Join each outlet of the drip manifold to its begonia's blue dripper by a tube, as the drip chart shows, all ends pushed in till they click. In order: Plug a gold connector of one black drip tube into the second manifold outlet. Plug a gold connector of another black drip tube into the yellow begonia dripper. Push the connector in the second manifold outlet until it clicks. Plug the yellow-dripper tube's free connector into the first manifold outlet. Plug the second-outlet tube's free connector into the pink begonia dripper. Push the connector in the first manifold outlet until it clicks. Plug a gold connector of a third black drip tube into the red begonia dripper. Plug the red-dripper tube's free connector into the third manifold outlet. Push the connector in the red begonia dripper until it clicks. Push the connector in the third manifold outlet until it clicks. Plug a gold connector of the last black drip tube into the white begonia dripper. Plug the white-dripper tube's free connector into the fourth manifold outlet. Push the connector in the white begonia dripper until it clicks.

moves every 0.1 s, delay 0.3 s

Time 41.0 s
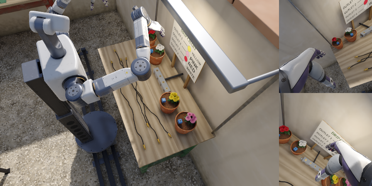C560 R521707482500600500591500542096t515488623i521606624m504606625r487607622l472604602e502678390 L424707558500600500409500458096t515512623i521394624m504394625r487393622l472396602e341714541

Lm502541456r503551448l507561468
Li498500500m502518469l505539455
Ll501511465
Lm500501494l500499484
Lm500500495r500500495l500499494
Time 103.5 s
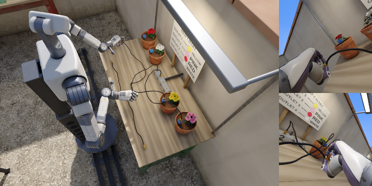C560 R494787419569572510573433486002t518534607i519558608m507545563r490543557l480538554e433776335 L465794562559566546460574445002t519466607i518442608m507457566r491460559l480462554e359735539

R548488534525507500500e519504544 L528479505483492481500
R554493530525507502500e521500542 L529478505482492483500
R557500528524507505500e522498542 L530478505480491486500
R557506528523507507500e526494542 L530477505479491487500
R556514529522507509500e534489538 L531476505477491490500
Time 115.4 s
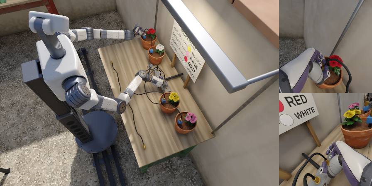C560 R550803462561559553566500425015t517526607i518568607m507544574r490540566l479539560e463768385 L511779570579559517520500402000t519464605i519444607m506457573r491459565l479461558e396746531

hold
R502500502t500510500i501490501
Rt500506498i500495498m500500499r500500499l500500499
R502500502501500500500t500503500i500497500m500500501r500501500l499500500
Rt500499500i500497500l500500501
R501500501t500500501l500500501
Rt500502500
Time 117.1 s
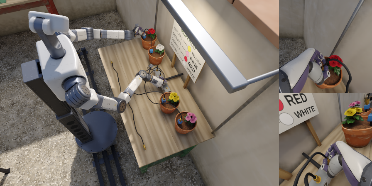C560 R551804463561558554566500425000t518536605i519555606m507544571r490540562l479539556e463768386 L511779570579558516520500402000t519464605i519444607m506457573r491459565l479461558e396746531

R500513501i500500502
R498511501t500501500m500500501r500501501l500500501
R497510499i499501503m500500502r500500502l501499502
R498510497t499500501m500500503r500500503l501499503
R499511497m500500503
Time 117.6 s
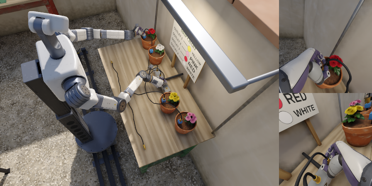C560 R552806463561558554566500425000t518535606i520554605m507544567r490541560l478541554e463767387 L511779570579558517520500402000t518464605i519444607m506457573r491459565l479461558e396746531

R501511498i499501502r500500502
R500511499m500500502l500500501
R499511500
Rr500500501l500500501
R499510500
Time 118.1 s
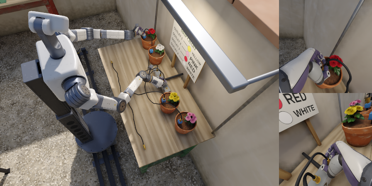C560 R552806463561558554566500425000t518534607i519553605m507543571r490541563l479540557e463768387 L511779570579558516520500402000t518465605i519444607m506457573r491459565l479461558e396746531

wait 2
R500506501t500500499i499503503m500500501 L501503501t499501501
R501503501t500497500i499508503r500499501l500500501 Lt499505502i499495501l500500501
R501502501t499493501i498513503m499500502 L500503501t499508501i499490500m500500501r500500501
Rt499492501i498513503r500500502 Lt499508501i498489500
Rr500500501 Lt498509503
R499499499 L500500499t498506501
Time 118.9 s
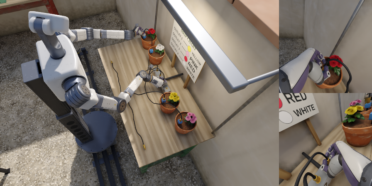C560 R552806463560559554566501425008t517530607i518563608m506543573r490540565l478540559e463768387 L511779571579559517520500402006t519468605i518437608m506457574r491459565l479461559e396746531

R494498494e499502491 L494497498t499502499i500499500e494496504
R487495488t500500499e495507483 L486495497
R478488481499500500500e490512472 L475491495500501501500
R471478476497499501500 L466486493501502502500t500499500
R469461474494497502500 L459477492504505507500
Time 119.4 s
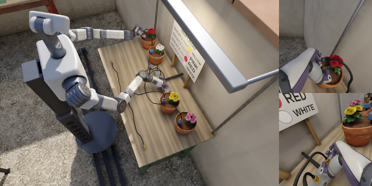C560 R550805461561558554566500425015t517526607i517568608m506543574r490540566l478540559e463769384 L509779570579559516520500402015t517475606i517432608m506457574r491459566l479461559e394746532

R467449475490494503500 L458473490507508511500
R459449475486492503500e496505468 L463481487509511515500e465471519
R449459474482490504500e496504469 L469497483509513517500
R442467473480488505500e495503471 L473509481510514519500
R440472472479488506500e494502475 L475514480510514519500
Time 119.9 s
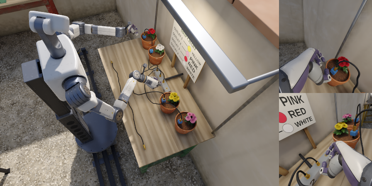C560 R535788449555566550571494430014t517526606i517568608m506543574r490540566l478540559e458774368 L491770566573567514511509401015t517474606i517432608m506457574r491459566l479461559e376737540

R438480470479488506500e492502476 L476516480510514519500
R438488468479488506500e476507480 L476516480510514518500
R439496465479487506500e454513482 L476516479510513518500
R445503462478487506500e438515483 L476516479510513518500
R465519456477487506500e438509473 L476516479510513519500
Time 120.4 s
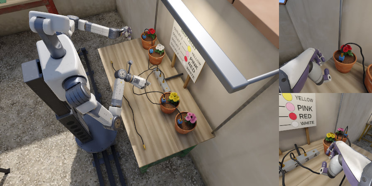C560 R506776435541585535584480449014t517526606i517568608m506543574r490540566l478540559e453776356 L478776556552584513483525405015t517474606i517432608m506457574r491459566l479461559e368730543

R487534451476488505500e458499458 L476516479510514519500
R502543445477488505500 L477516479510514518500
R508542441479488505500 L477516478511514518500
R513535438481489505500 L477517478511513518500
R517526436482490505500e513466436 L476517478510513519500
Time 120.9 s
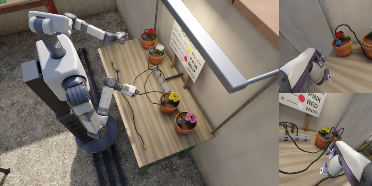C560 R491789409527596505594474479014t517526606i517568608m506543574r490540566l478540559e432778340 L465785545526594520452530418015t517474606i517432608m506457574r491459566l479461559e364727544

R519518434482490505500e517459438 L476517479510513519500
R519512433482490505500e518452440 L476517479510513518500
R517508432482490505500e516446443 L476518478510513518500
R514504431482489504500e517439447 L476518477510513518500
R510500429480489505500e519431451 L476518477510513519500
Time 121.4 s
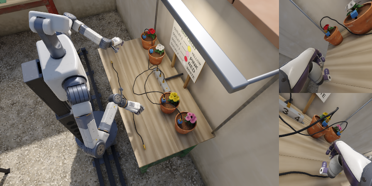C560 R499799381521596483598479501014t517526606i517568608m506543574r490540566l478540559e437760309 L454792536505595532429526434015t517474606i517432608m506457574r491459566l479461559e363727543

R508499429479488505500e522424458 L475518478510514519500
R512504432479488505500e525426470 L476517479510513518500
R516513435480488505500 L476520479510513517500
R517522447483491505500 L481525482508510514500
R513528463488494503500 L486530488506507510500
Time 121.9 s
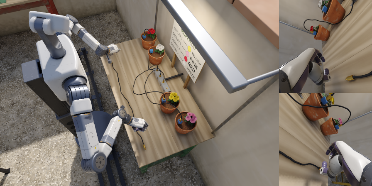C560 R504800347520588457596490525014t517526606i517568608m506543574r490540566l478540559e447728288 L441800526486587548411511455015t517474606i517432608m506457574r491459566l479461559e365732542

R506529481494497502500 L493528494503503506500
R502524492 L497522498
R499515499 L500512500
R500506501
hold
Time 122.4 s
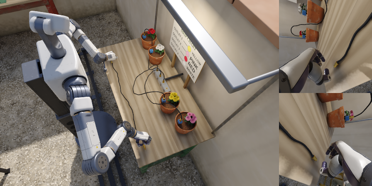C560 R510811330521580444594500535014t517526606i517568608m506543574r490540566l478540559e449723286 L435811521479579557406500465015t517474606i517432608m506457574r491459566l479461559e367739538

hold
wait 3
R500499499 L500499500
hold
R500499499
hold
